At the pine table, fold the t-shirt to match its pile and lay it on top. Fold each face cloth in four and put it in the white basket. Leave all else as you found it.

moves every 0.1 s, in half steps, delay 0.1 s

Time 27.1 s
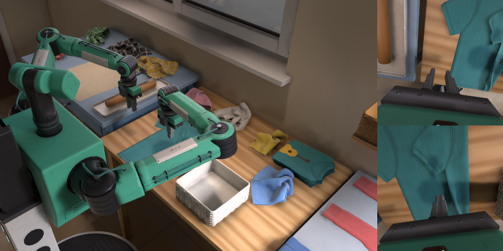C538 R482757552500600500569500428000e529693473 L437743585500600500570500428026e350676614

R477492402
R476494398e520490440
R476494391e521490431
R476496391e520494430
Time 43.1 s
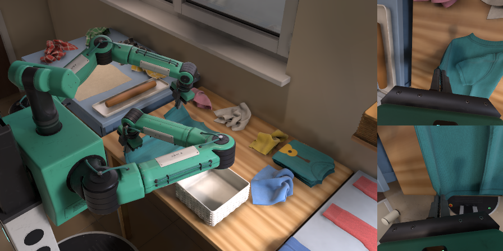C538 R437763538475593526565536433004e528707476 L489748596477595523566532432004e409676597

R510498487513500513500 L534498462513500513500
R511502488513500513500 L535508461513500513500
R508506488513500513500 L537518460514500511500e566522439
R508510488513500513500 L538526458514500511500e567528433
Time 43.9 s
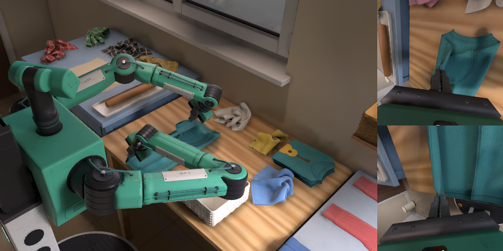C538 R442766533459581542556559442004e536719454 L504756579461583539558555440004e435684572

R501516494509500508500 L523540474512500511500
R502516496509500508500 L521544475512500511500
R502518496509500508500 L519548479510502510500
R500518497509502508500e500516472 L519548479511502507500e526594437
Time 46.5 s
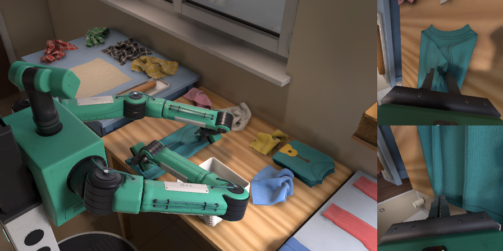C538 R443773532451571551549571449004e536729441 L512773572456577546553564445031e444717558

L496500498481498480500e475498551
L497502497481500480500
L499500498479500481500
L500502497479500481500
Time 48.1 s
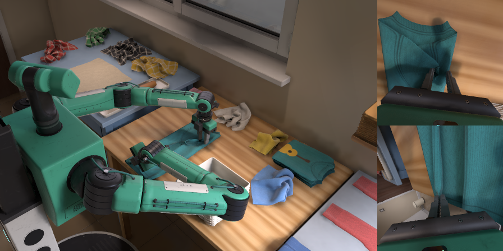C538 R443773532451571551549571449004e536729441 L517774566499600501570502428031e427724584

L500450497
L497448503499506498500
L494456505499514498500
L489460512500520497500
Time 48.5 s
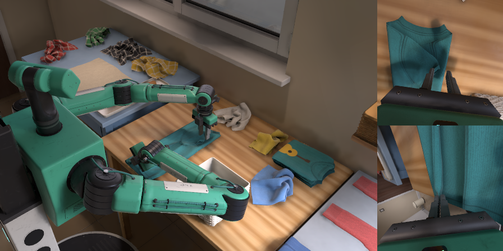C538 R443773532451571551549571449004e536729441 L518766565500600500569500427031e427720584

L482462519499524496500
L474466531497526497500
L464468542497528497500
L458468550497528497500
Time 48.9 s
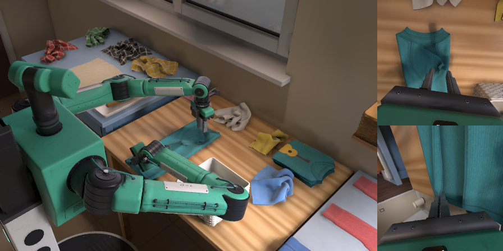C538 R443773532451571551549571449004e536729441 L515758569502600498556497417031e423717589

L453470556497528497500e454488542
L446472567497528497500e447488546
L440474572499528496500e438492548
L433478580497526497500e434498546
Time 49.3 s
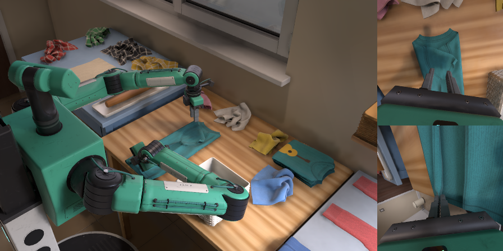C538 R443773532451571551549571449004e536729441 L506752581504600496537495407031e413715598

L432480581497526497500e432496543
L441484571497522497500
L456488554499516498500
L476494527500508500500
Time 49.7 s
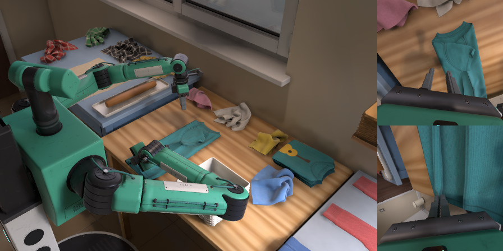C538 R443773533451571551549571449004e536729441 L493748598506600494519493402031e399714607

L491498508
hold
hold
hold
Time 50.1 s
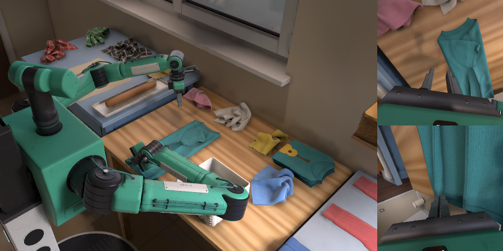C538 R443773532451571551549571449004e536729441 L490748601506600493516493402031e396714609

hold
hold
L502498499
hold
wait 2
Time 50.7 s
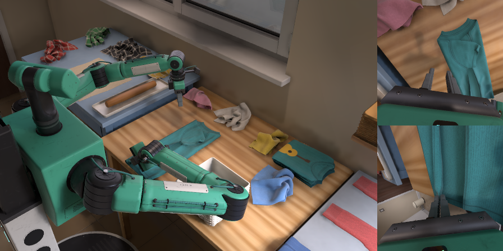C538 R443773532451571551549571449004e536729441 L490748601506600494516493402031e396714609

R499498498496500495526
R499500498492500491500
R497500500487500487500
R499502498482500484500
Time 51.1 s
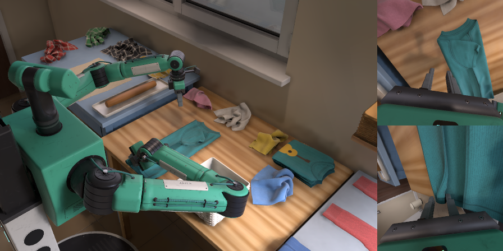C538 R443773532454575548552567446030e536728443 L490748601506600494516493402031e396714609

R499502498479500481500
R497502497481498480500
R497500497481498480500
R500500497480500478500
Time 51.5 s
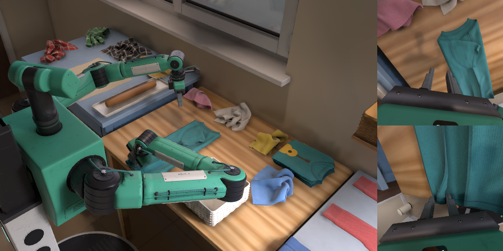C538 R443773532464586537560551438030e535722454 L490748602506600494516493402031e396714609

R500502497479500481500
R502502496479500481500
R502502496481500480500
R503502495481500480500
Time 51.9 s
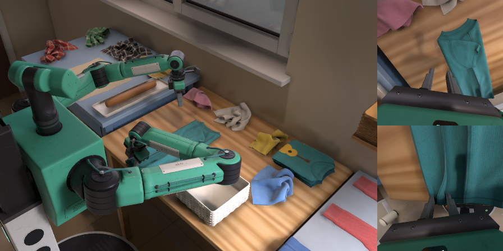C538 R443774532477595523566532432030e532715466 L490748602506600494516493402031e396714609

R503502495479500481500
R505502493479500481500e478466549
R508500491483500483500e482472535 Le502500499
R511498486489500486500e491480518
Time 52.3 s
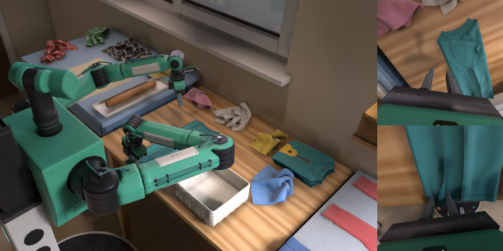C538 R444775531491599509569513429030e527709477 L490748602506600493516493402031e396715609

R516496482491500489500
R518500478490500490500 L499502496
R514490486492500493500
R510482490495500497500
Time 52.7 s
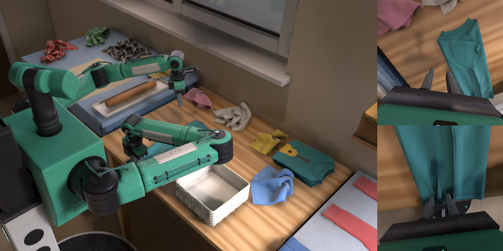C538 R448774527499600502569502428030e526705479 L490748601506600493516493402031e396714609

R506466495497500497500
R506454498
R508452501500504500500
R511458501500510500500
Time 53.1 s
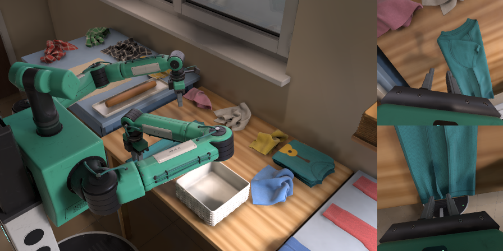C538 R449767527500600500569500428030e526701479 L490748601506600493516493402031e396714609

R517464502500516500500
R522468505500520500500
R529470507500524500500
R536472509500524500500
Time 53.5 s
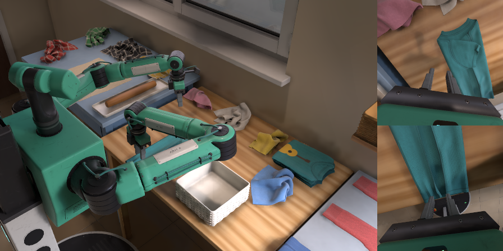C538 R453760528500600500560500420030e528696475 L490748601506600493516493402031e396714609

R543472512500524500500
R553472514500524500500
R557474516499524498500
R564476518499524498500
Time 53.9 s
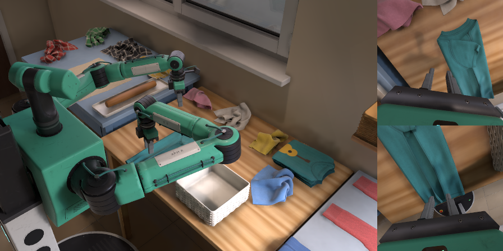C538 R463754530499600500545500411030e531694469 L490748601506600493516493402031e396714609

R569476521502524499500e512488467
R574478522502524499500e510488468
R581480524500524500500e510492468
R585484526500524500500
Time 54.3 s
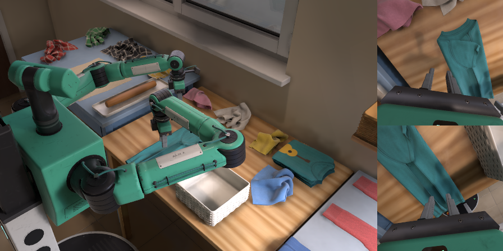C538 R478749535500600500528500404030e533691462 L490748601506600494516493402031e396714609

R594484530502524499500
R598486529500524497500
R605488531499524498500
R605492534500522500500
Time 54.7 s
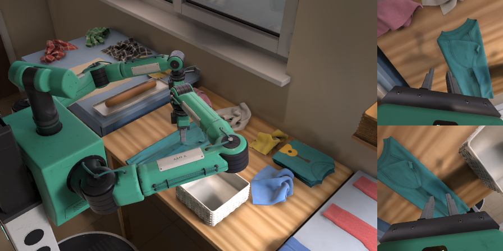C538 R498746541500600500511500401030e535691456 L490748601506600494516493402031e396714609

R590496528502518499500
R566498518500514497500
R533498509500508497500
R511498504
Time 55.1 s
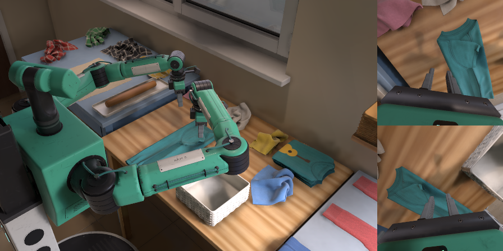C538 R516746546500600500499500400030e535692456 L490748601506600494516493402031e396714609

hold
hold
R501504507501506502504 L503504500500508497504
R508510516501514502500e495502517 L510510500500516497500
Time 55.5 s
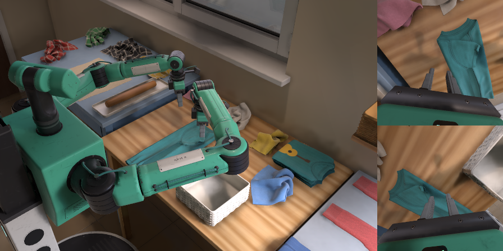C538 R516746547500600500498500400031e535692456 L490748601506600494516493401031e396714609

R517520530501522502500 L517518502501526494500
R520524538501526502500 L521522501501532492500
R521528542503530503500 L524526501501536492500
R521526542503532503500 L526524500501538492500
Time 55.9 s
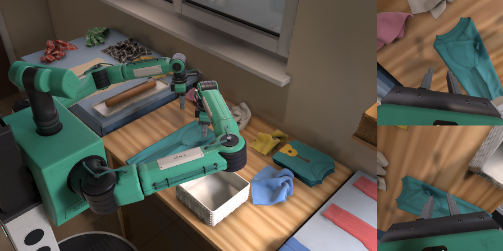C538 R520750553498600501482500402034e534693460 L494752602509599492496493400035e398716608

R523528541501530502500 L526524500501538492500
R523526541501530502500 L524524501501536492500
R523528541503530503500 L524526501501536492500
R523528541503530503500 L524524501501536492500
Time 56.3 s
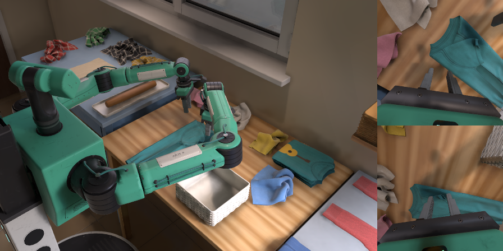C538 R525756562496600502460500408034e532697467 L500758602512599490468494405035e401719606

R523526541503530503500 L524524501501536492500e523504487
R521526542501532502500 L524524501501538492500
R521526542501530502500 L525524503502536490500
R523526541501530502500 L524524501501536492500
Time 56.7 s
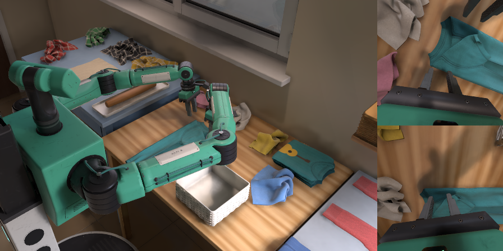C538 R530762571495600504440500420034e528701475 L505764603514598486444497418035e405720603

R518522532503524500500 L518518500499530493500
R513514523503518500500 L513512500501520494500
R504506512 L506506498502510496500
hold
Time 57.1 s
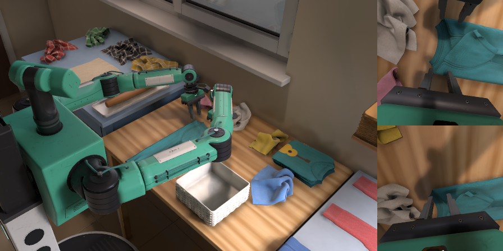C538 R534767578494600506428500430034e525705482 L509768603516597484429499430035e408722601

R499498498
L499496498500500500500
hold
hold
L497498500
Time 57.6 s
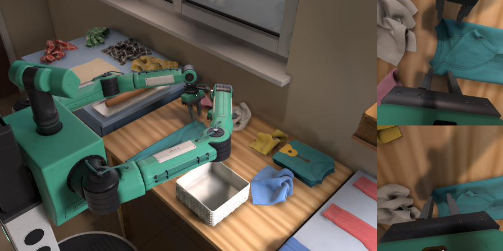C538 R534767578494600506428500430034e524705483 L509768603516597484428500430035e408722600

hold
R500496497
L499498498
hold
hold
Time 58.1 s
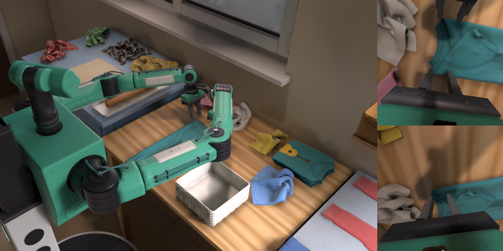C538 R534767578494600506428500430034e524705482 L509768603516597484428500430035e408722601

R497504497 L497504497
R497512497 L497512497
R497520497 L496522498
R497526497 L493526498
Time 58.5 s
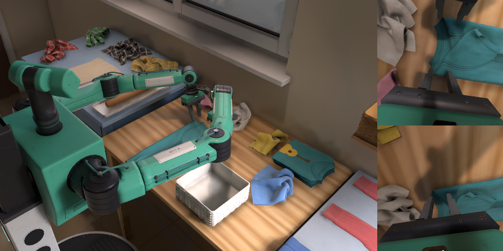C538 R534769578494600506428500430034e524705482 L509770603516597484428500430035e408723600

R497528497 L492530496
R497526497 L495530497
R497522497 L496524495
R497516497 L496516495
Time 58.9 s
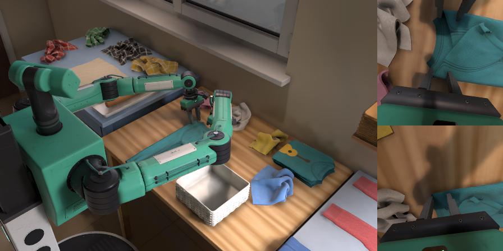C538 R534775577494600506428500430034e524709482 L508776603516597484428500430035e407726600

R499508498 L496508498
L497502500
hold
hold
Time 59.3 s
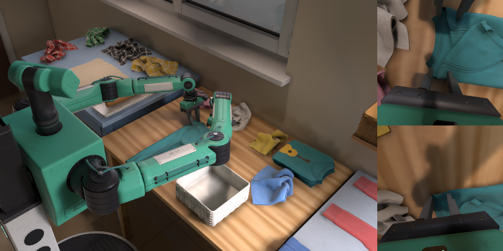C538 R534776577494600506428500430034e524710482 L508778603516597484428500430035e407728600

R499504498500500500490 L499500498500500500490
R499504498500500500490 L499500498500500500490
R499504498500500500490 L499500498500500500490
R499504498502500499490 L500500500500500500490
R499504498502500499492 L500500500500500500490
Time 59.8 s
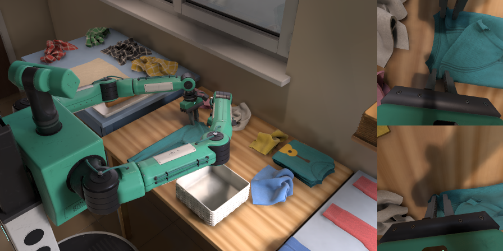C538 R534776577494600506428499430015e524710483 L508778602516597484428500430019e407728600

R500504500500500500493 L500500500500500500493
R500504500500500500495
L499500498502500499495
hold
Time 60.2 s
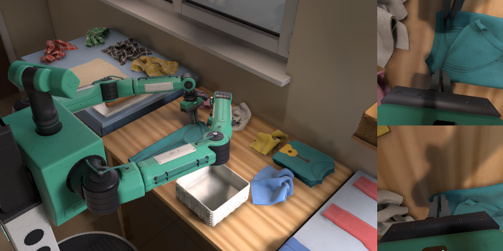C538 R534776577494600506428500430003e524710483 L508778603515597483428499430006e407728600

hold
hold
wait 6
R492492491502502499500 L492488493
R483476483 L483474485502500499500
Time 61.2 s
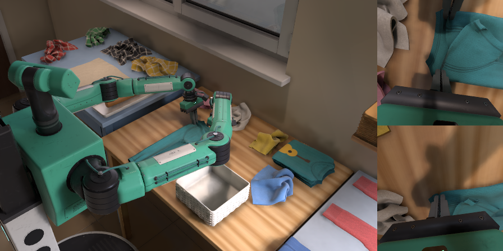C538 R534776577494600506428500430003e524710483 L508778602516597484428500430003e407728600

R474456472503500497500 L471454474503500497500e474484521
R465442467503498497500 L462442466503500497500
R461436462505500496500 L460438463503500497500
R461438462503500497500 L461440462503500497500
